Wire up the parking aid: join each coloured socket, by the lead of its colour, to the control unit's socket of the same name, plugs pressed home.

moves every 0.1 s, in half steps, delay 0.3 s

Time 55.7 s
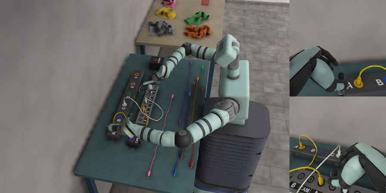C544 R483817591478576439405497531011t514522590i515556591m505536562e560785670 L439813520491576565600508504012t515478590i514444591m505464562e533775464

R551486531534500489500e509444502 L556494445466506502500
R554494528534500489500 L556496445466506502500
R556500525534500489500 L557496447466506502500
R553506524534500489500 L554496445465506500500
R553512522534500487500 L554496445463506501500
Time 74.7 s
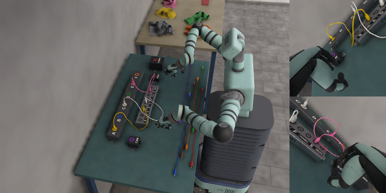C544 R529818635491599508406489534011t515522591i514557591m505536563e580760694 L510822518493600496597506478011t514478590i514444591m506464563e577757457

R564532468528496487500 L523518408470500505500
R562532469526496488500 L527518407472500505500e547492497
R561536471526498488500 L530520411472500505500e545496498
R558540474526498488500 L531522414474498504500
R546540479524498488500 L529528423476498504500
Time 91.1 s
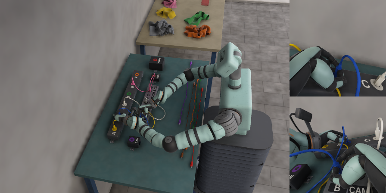C544 R474839557472544415405499531003t514528590i515548592m506538552e562818638 L440836567489548587599503511003t515472590i515451592m506462552e519804479

R501508504t503518491i504483488 L501504504t502483491i504518489
R499510504t503518490 L499506504
R499514504 L501512504
R501518504 L501516504
R501520504 L500520502
R500522502 L502518501
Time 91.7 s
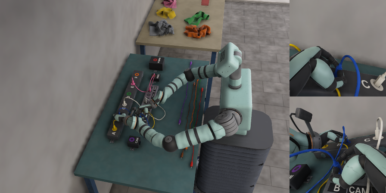C544 R474839557471543415405499531003t514528590i515548592m506538552e562818638 L440836567489548587599504511003t515472590i515451592m506462552e519804480

hold
R500514502 L502514501
hold
hold
R502506501t501509496i502490495 L502506500t500491496i502510495
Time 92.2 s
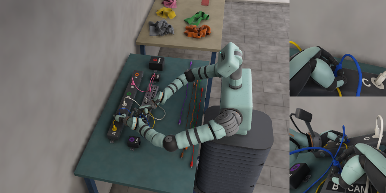C544 R474840557471543415405499531002t516528589i515548592m506538552e562819637 L440838568488548587599504511002t516471589i515451592m506462552e519805481

R502498500500500500500t499500500i500499500 L504498499500500500500t499500500i500501500
R502496500t500499500i500501500 L504494499t500501500i500499500
R504492499t500499500i499501500 L504492501t500502500i500498500
R505476503t500498500i499502500 L505474497t500502500
R506458509t500497500i499502500 L507452488t500502501i499498500
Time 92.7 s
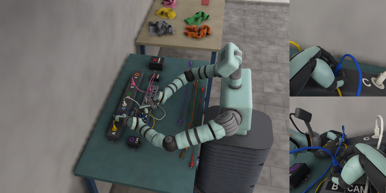C544 R473840557471544415405499531003t516528589i517549592m506538552e562819637 L440838567489548587599504511003t516472590i515451592m506462552e519805480

R510450514504500501500t499494500i499507499m500499504e489458523 L508438475492502502500t499505501i499494500m500501504e489442470
R511452520514500497500t499496501i499506499m500499505e486442528 L510432465484502502500t499503500m500500505e487416464
R512450526523500492500t499499501i499504499m500500505e482424529 L512428448475504500500t499501500i500497499m500500506e492398459
R513448530529500491500i500501500m500500505e480412529 L515430433467504502500m499500505e501392452
R514448534533500490500m500500505 L522442421466504502500m499500504
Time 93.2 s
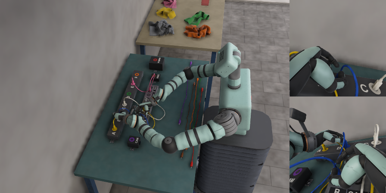C544 R474833559471545415405498532010t515523590i515553592m506538553e562815641 L440829564489550586599505511009t516476590i515447592m506463553e518799475

R515450536535500490500m500499504 L530456412465504500500t499500500m500500503
R519450537535498490500 L538470411465506500500
R524454538535498490500 L544484409465506500500
R534462537535500490500 L546492409465506500500
R543472533535500490500 L546496411463506501500
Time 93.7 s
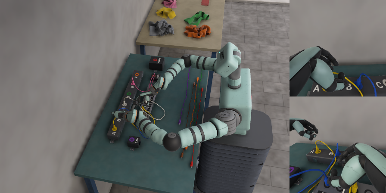C544 R477821568475568431405497532012t514522591i515557592m506537561e558792649 L445814545489571569599509506011t515477590i515444591m505463561e520774459

R548480529535500490500 L549498412463504501500
R554488526534500488500e507446502 L548498410465504500500
R557494521534500488500 L546496411465506500500
R556500519535498490500 L546496411463506501500
R556508519533500490500 L546498411463504501500
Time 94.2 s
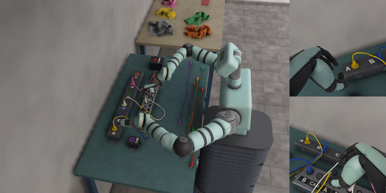C544 R487813578482588456405496530012t514522591i515557592m506536562e559774653 L456812519490590543599511499011t514477590i515444591m505463562e532763443

R556512519533500490500 L547498413465504500500
R556518517535500490500 L547500413465504500500
R553524516534500488500 L546504411464504503500
R549528515534500488500 L545514413464506503500
R549532515535500490500 L543524415465504500500
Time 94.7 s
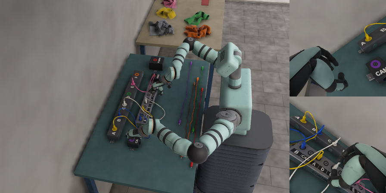C544 R502814585491599486404496529012t514522591i515557592m506536562e561763652 L469812493490599513599511491011t514477590i515444591m505463562e546758431

R546536513535500490500 L544536417465504500500
R545538514535500490500 L543542422465504500500
R545538514535500490500 L539548425465504500500
R545538514533500490500 L538552427466504502500
R543540514533500490500 L535552434467504502500
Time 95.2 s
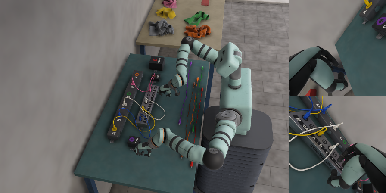C544 R516823590501598519404496527012t514522591i515557592m506536562e557757645 L481818468488597481598509484011t514477590i515444591m505463562e561757423

R540542513531500491500 L533550442471502501500
R531536511525500492500 L526546457476502502500
R523528509519500493500 L519540469482502500500
R518524506 L513532478490500500500
R516522506 L509524486
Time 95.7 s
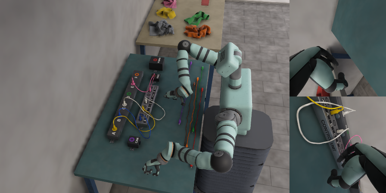C544 R528834595510587548403496526012t514522591i515557592m506536562e550756631 L490833447486587452597504478011t514477590i515444591m505463562e568758420

R512514505 L507512494
hold
R502498500502500500500
R502498500
hold
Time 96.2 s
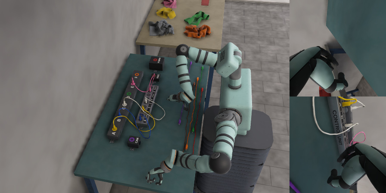C544 R532841597512582555403497526012t514522591i515557592m506536562e547758625 L493841441485582445597503477011t514477590i515444591m505463562e567759420

hold
hold
L503496503
L501496504
hold
hold
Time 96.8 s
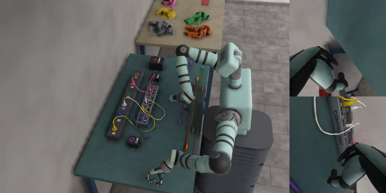C544 R532841597512582556403497525012t514522591i515557592m506536562e547758624 L493841441485582445597503477011t514477590i515444591m505463562e567759420

hold
B499497500
B495490500
B490479500
B485467500
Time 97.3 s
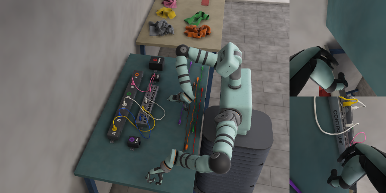C544 R532841597512582556403497526012t514522591i515557592m506536562e547758624 L493841442485582445597503477011t514477590i515444591m505463562e566760420

B480458500
B477451500
B475446500
B474443500
B474443499
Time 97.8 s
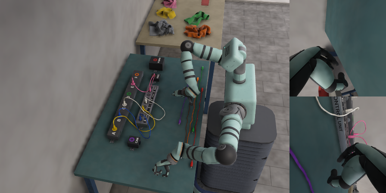C544 R543841611512582556403497526012t514522591i515557592m506536562e556758637 L504841456485582445597503477011t514477590i515444591m505463562e576759432

B475446499
B477451500
B480458500
B484467500
B489477500
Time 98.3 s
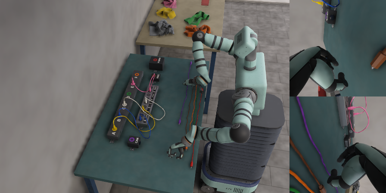C544 R565841638512582556403497526012t514522591i515557592m506536562e577758663 L525841483485582445597503477011t514477590i515444591m505463562e596760458

B495488500
hold
hold
hold
hold
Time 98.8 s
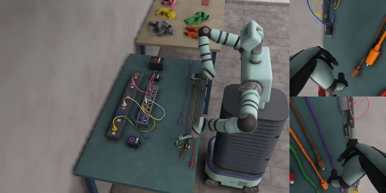C544 R574841650512582556403497526012t514522591i515557592m506536562e588759677 L535840495484582445597503477011t514477590i515444591m505463562e607760472

hold
hold
hold
hold
hold
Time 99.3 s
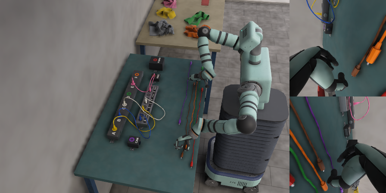C544 R574841649512582556403497526012t514522591i515557592m506536562e588758676 L534841494485582445597503477011t514477590i515444591m505463562e608760472

R502500501 L502498501
R502512501 L508510500500506500500
R500526502500498500500 L512524499498512500500
R499536502 L510534498498514500500
R498540500498498500500 L508538498500514500500
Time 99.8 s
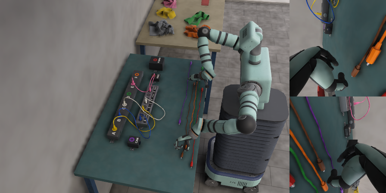C544 R573842649512582556403497526012t514522591i515557592m506536562e588759676 L534842494484582445597503476011t514477590i515444591m505463562e607760472

R498534500498498500500 L506534501500510500500
R500526502 L507526502
R504514501 L504512501
hold
Ri500499500
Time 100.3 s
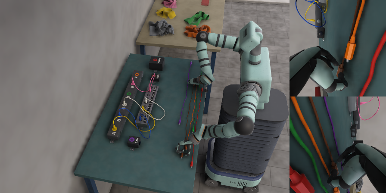C544 R572852649512582556403497524012t514522591i515557592m506536562e586767676 L536852493478582447594503466011t514477590i515444591m505463562e605762472

Lt501501501
Rt502499501 Li500500501
Rt502503501i501495500 L502496501t501496501i500504501
R502498501 L502494501
R500496502t501504501i500495500 L500494502t501496500i501505500
Rt501503500i500495500 L500494502i501506500
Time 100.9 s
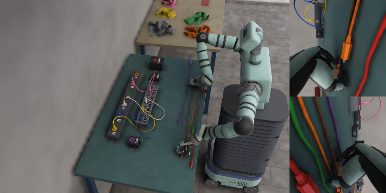C544 R573853649511582556403497524011t513523590i514557592m506536562e586768675 L536853493478582447594503466011t513477590i514444591m505463562e605763472

Ri500495500 Li501505500
R502496501t501502500i501495500 L502494501t500501499i500503498
R502492501t501502498i501496498 L502490501t501494496i501507495m500500498
R502486501t502509495i502490494m500500498 L502484501t502487493i503512492m500500497
R502478500t502513493i502488492m500500497e503492503 L503478503t502485492i503513492
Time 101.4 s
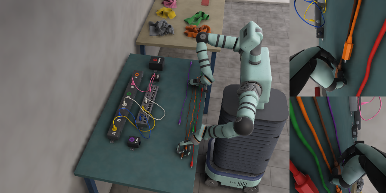C544 R572852649512582556403497524005t514526591i515550592m506536562e586768676 L536852493478582447594503466005t514473591i515450593m505463562e605763472

R503472497t501508497i501492496 L505470505t501488495i502511494m500500497
R503474497m500500497 L505472505t500493498i501507497
L503484503t501494498i501506497m500500497
R500494500m500500497
Lm500500498
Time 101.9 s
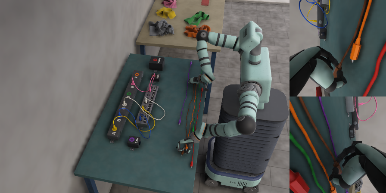C544 R572848648512582556403497524003t514527590i516548592m506536559e587765676 L536847494478582447594503466002t514472589i517451591m506463558e607761472

Lm500500498
R502496501m500500498 L503494505
R499482502495500503500 L504486517504500499500m500500498
R493468504487502505500 L506476534510500498500
R489458505477502508500m500501498 L508466550514498497500
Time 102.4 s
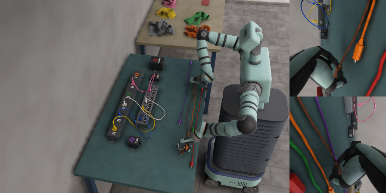C544 R572847648512582556403497524003t514527590i515548592m506536556e587764676 L536847494478582447594503466003t515472590i516451591m506463555e608760472

R484450504471504509500 L509458562517498496500
R476448504468504512500 L509452572521498493500
R470452503466504514500 L510450576525498492500
R463460501466504512500e536510561 L506452577525498494500t501493497i500508496m500499499
R458470498468504512500t501509496i502491495e529522553 L501454578525498494500t501491496i501509495
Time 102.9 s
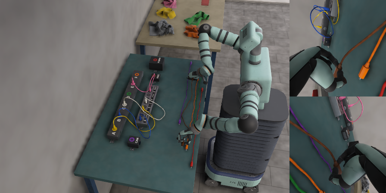C544 R568837648507592539404496527003t514527590i515548592m506537553e592759686 L538839506482588457595504468003t515472590i516451591m506463553e609759472

R452478497468504514500t501508496 L496458583525498492500t501492497i501508496
R450486498466504512500t501510495i502490494 L494464584525498492500t501493497
R450492498466504512500t501512494i502488493 L488470585525498494500t501491496i501509495
R450498496466504514500t502513494i503487492 L484474586525498494500t501490495i502511494
R451500493466502514500t502515493i503486491 L482478585525498494500t502488494i503512493e444502530
